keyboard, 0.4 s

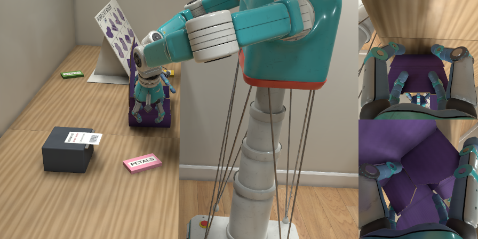R -72 591 1401, 3 64 -76, 2 -76 -64, 76, tips 0 -42 120, 85 0 118, 0 48 123, -69 0 123. L -61 542 1118, -1 94 34, -68 24 -69, 59, tips 0 36 124, 36 0 123, 0 -36 123, -36 0 123. Base. Camera 1433, 3 45 89, 100 -6 0

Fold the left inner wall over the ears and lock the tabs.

R> z16 L> a2 r8 w50
